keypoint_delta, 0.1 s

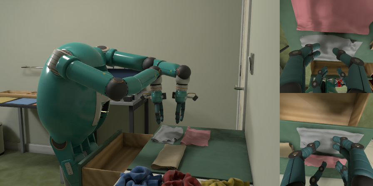R 93 400 1495, 10 99 -5, 14 4 99, 33, tips 0 -26 146, 12 24 147, -12 24 146. L 189 396 1494, -8 100 3, -27 0 -96, 32, tips 0 25 146, 12 -24 147, -12 -24 147. Base. Camera 1299, 0 17 98, 100 1 0

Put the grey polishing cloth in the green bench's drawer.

R500502503497502510502499500t500500500i500500500m500500500 L497503494499500500499500500t500500500i500500500m500500500 B500500500
